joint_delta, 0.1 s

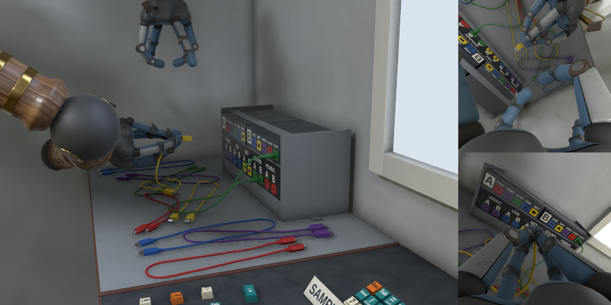R joints 11 58 -115 103 -39 -100 -155, 666 154 963, 100 8 5, 9 -97 -21, 0, tips 0 -8 180, 6 2 182, 0 11 180, -13 -1 180. L joints -55 93 80 104 -96 -98 -37, 672 205 1139, 0 0 -100, -98 -22 0, 23, tips 0 21 163, 146 0 157, 0 -21 162, -146 0 158. Torso joints 346. Base. Camera 460 -1056 1209, 27 93 -23, 96 -29 -3

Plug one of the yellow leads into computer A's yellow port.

R461495533410503498503500t500514492i479497488m500483490r518501490 L502494497498505495661500t500500500i500500500m500500500r500500500 B500500500
